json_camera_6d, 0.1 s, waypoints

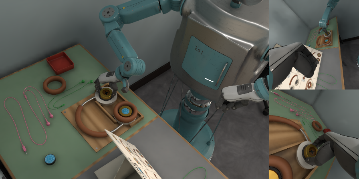R -126 13 1199, -11 65 75, -93 -34 15, 47, tips 16 16 124, 21 79 125, 4 78 125. L 289 67 859, -10 65 75, 99 17 -1, 0, tips 21 -44 80, 18 -45 123, 6 -44 75. Base. Camera 969, 10 -65 -75
{"right": {"position": [-0.126, 0.013, 1.199], "rotation": [-0.352, 0.682, -0.641, -0.929, -0.336, 0.153], "gripper": 0.047, "thumb": [0.016, 0.016, 0.124], "index": [0.021, 0.079, 0.125], "middle": [0.004, 0.078, 0.125]}, "left": {"position": [0.289, 0.067, 0.859], "rotation": [0.138, -0.739, 0.659, 0.985, 0.171, -0.014], "gripper": 0.000, "thumb": [0.021, -0.044, 0.080], "index": [0.018, -0.045, 0.123], "middle": [0.006, -0.044, 0.075]}, "base": [0.000, 0.000, 0.000]}

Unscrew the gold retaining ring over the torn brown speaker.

{"right": {"position": [-0.126, 0.012, 1.198], "rotation": [-0.209, 0.725, -0.657, -0.972, -0.229, 0.057], "gripper": 0.033, "thumb": [0.018, 0.053, 0.113], "index": [0.020, 0.052, 0.119], "middle": [0.004, 0.063, 0.121]}, "left": {"position": [0.289, 0.066, 0.859], "rotation": [0.138, -0.739, 0.659, 0.985, 0.171, -0.014], "gripper": 0.000, "thumb": [0.021, -0.044, 0.081], "index": [0.017, -0.047, 0.124], "middle": [0.006, -0.044, 0.075]}, "base": [0.000, 0.000, 0.000]}
